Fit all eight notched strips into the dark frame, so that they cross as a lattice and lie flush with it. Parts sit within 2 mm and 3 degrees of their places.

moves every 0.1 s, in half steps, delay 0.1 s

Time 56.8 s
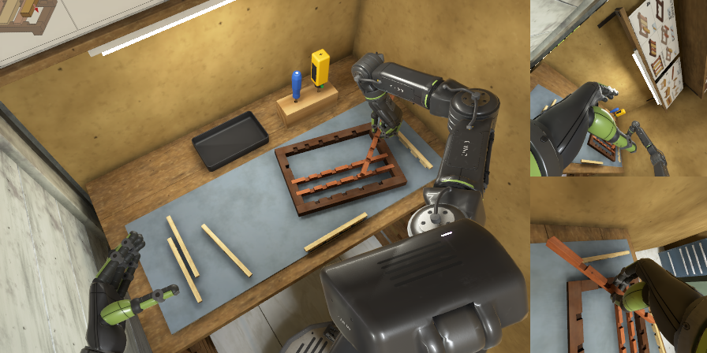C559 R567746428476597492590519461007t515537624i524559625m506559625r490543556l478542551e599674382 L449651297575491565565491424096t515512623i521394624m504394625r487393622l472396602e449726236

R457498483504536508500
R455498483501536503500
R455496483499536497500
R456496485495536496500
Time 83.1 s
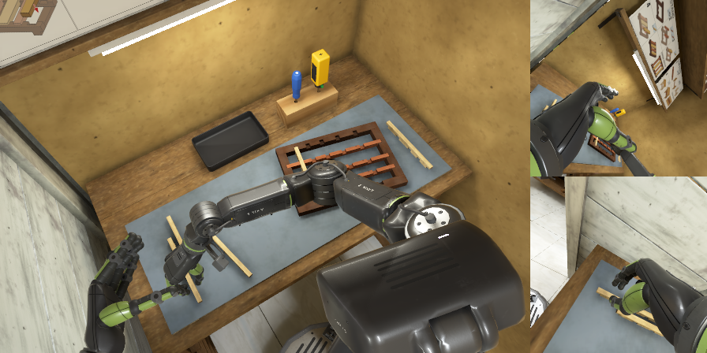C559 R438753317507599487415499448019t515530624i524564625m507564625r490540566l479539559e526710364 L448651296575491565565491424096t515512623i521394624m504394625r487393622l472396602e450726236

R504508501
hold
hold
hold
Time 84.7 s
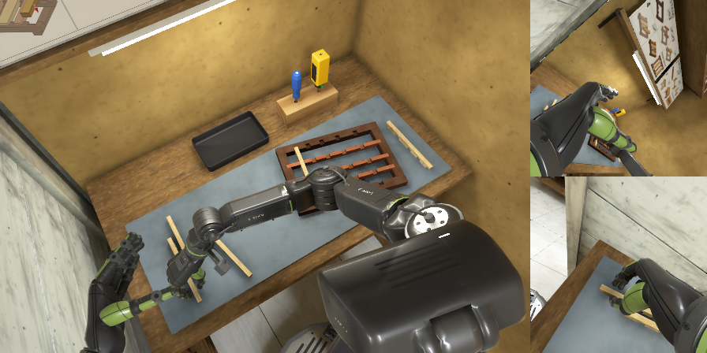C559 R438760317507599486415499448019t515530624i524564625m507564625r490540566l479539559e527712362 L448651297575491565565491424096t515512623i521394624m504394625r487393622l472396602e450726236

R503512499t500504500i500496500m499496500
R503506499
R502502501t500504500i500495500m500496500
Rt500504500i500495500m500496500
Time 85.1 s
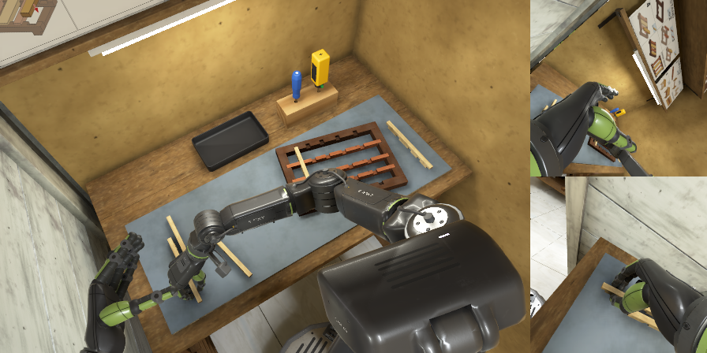C559 R438762317507599487415499448011t515533624i524560625m506560625r490540566l479539559e527713361 L448651297575491565565491424096t515512623i521394624m504394625r487393622l472396602e450726236

Ri500495500m500496500
Rt500499500i500500499m500495500
Rt500505498i499497499m500498499
Rt501512496i499495498m500497498r500500497l500500498
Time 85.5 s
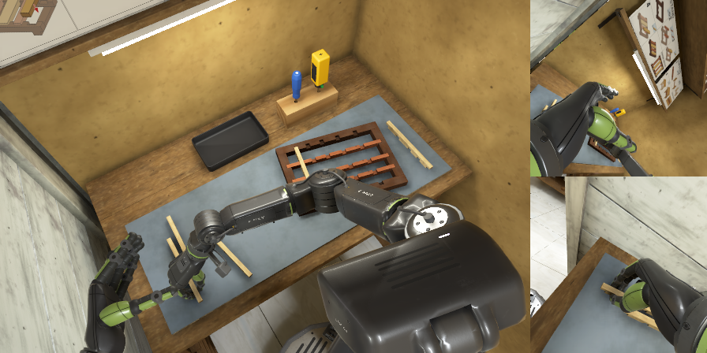C559 R438762317507599486415499448010t515533625i524558625m506557626r490540566l479539559e527713361 L448651296575491565565491424096t515512623i521394624m504394625r487393622l472396602e450726236

Rt502517495i499492498m500495497
R503496499r500500497l501500497
R502484501t501515495i498492497m499493497r500500497
R502470501l501501498
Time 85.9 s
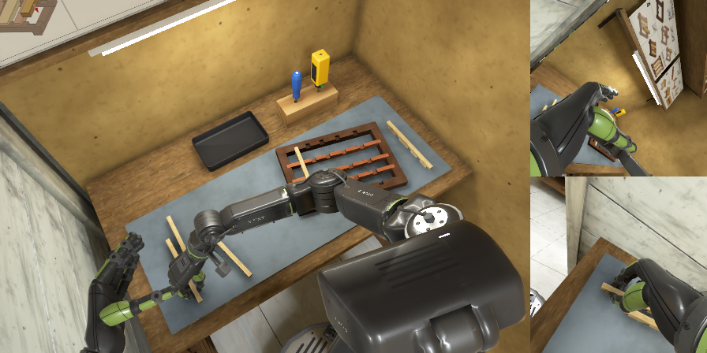C559 R438762317507599487415499448007t515535624i524557626m507558625r490540563l479539557e527713361 L448651297575491565565491424096t515512623i521394624m504394625r487393622l472396602e450726236

R502452501r500500497l500500498
R504442501499498502500
R510438508499494502500r500501497l500500498
R518444517497488503500
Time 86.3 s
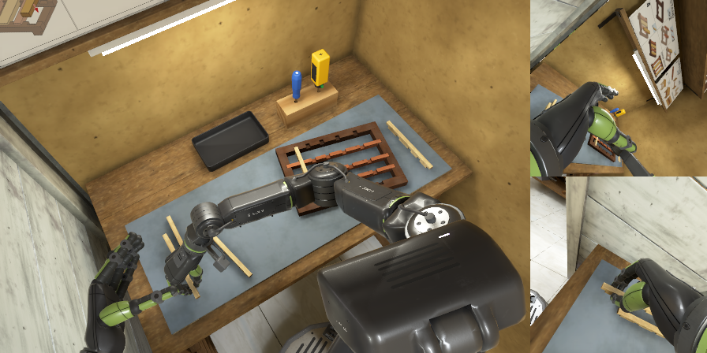C559 R438752317506599486415498447007t515535624i523557625m506558625r490540560l479540554e526710364 L448651297575491565565491424096t515512623i521394624m504394625r487393622l472396602e450726236

R525462527496478505500r500501498l500501498
R532478536496472505500
R538490543496468505500r500501498l500501498
R542498546496466505500
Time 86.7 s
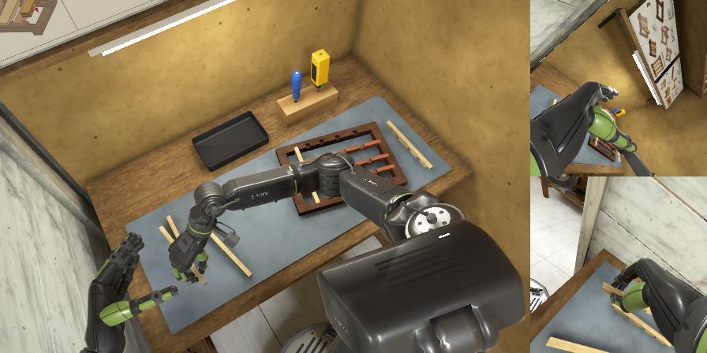C559 R444745324505599485426494433007t515535624i523557625m506558625r490541558l478541552e530707368 L448651297575491565565491424096t515512623i521394624m504394625r487393622l472396602e450726236

R542500546497464503500
R542498546497464501500r499502499l500501499
R540498545500464500500
R540498543503464497500
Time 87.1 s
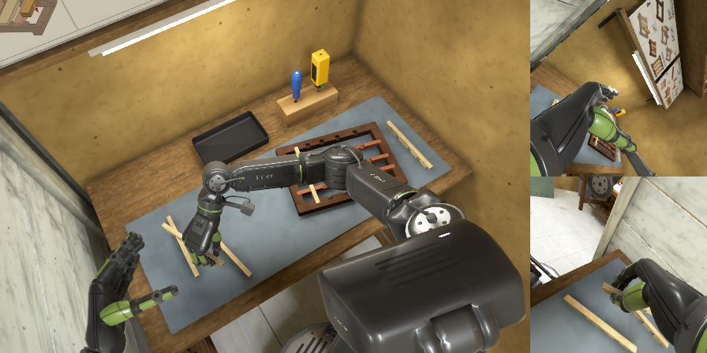C559 R454745335508599485450491414007t515535624i523557625m506558625r490543556l478542551e535705372 L448651297575491565565491424096t515512623i521394624m504394625r487393622l472396602e450726236

R540498543508464496500
R538500543512464496500
R536500537516466495500
R535498535519468494500
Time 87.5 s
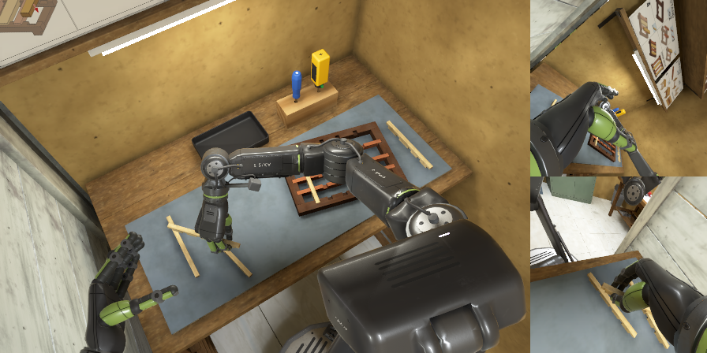C559 R462745344513599494471498404007t515535624i523557625m506558625r490543556l478542551e534702374 L448651297575491565565491424096t515512623i521394624m504394625r487393622l472396602e450726236

R535498533523470495500
R533498532525472496500
R532498530524472498500
R532498530526474498500
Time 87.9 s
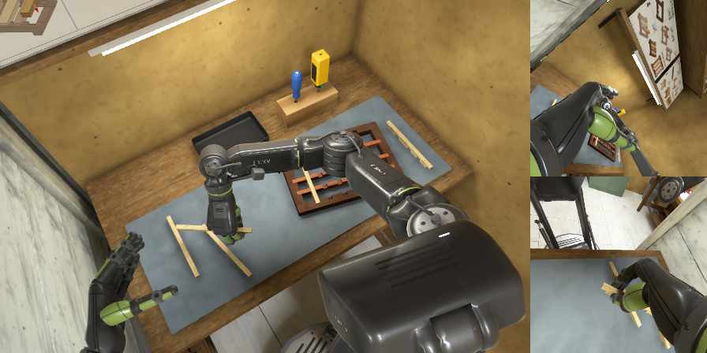C559 R469745353516598515494516401007t515535624i523557625m506558625r490543556l478542551e534697376 L448651297575491565565491424096t515512623i521394624m504394625r487393622l472396602e450726236

R533500528525474500500
R533500528525474502500
R534500530527472503500
R534498530526472505500
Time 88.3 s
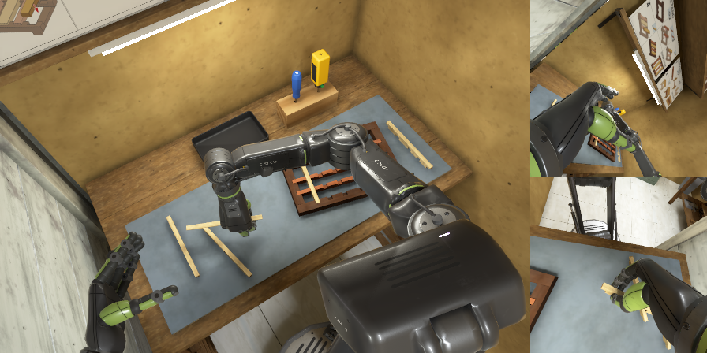C559 R476745360510593536513535407007t515535624i523557625m506558625r490543556l478542551e537694379 L448651297575491565565491424096t515512623i521394624m504394625r487393622l472396602e450726236

R536498531523472506500
R537500534521472505500
R538500536519470506500
R540500539515468505500
